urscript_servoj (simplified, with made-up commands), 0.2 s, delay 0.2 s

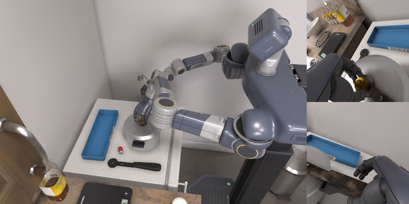R joints 79 70 -97 112 53 -42 48, 501 -229 1005, 17 35 -92, 98 -4 17, 44, tips 15 17 124, 24 76 126, 6 77 125, -10 40 66, -21 39 60. L joints -15 95 -106 62 74 -103 131, 510 -51 1016, 1 -1 -100, -56 -83 0, 21, tips 13 -28 124, 24 -64 125, 6 -64 126, -10 -42 56, -22 -41 51. Torso joints 638. Base. Camera 312 736 1894, 13 -72 -68, -99 -15 -2
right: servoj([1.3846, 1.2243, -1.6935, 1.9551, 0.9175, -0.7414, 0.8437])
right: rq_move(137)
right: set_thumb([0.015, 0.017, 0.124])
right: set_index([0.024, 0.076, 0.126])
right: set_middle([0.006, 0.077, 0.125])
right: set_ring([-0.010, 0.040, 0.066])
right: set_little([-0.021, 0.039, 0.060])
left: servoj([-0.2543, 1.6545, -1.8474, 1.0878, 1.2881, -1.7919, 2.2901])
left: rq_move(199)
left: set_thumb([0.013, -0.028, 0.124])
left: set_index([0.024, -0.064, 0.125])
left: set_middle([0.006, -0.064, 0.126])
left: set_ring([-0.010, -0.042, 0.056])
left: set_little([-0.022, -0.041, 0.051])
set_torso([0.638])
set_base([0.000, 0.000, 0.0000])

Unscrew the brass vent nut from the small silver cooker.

right: servoj([1.3843, 1.2243, -1.6927, 1.9575, 0.9158, -0.7430, 0.8459])
right: rq_move(138)
right: set_index([0.024, 0.076, 0.125])
right: set_little([-0.021, 0.039, 0.059])
left: servoj([-0.4162, 1.5826, -1.7894, 0.6567, 1.4188, -1.9994, 2.5704])
left: rq_move(239)
left: set_thumb([0.017, -0.046, 0.119])
left: set_index([0.023, -0.055, 0.123])
left: set_middle([0.006, -0.056, 0.122])
left: set_ring([-0.011, -0.042, 0.056])
left: set_little([-0.021, -0.041, 0.051])
set_base([0.000, 0.000, -0.0001])
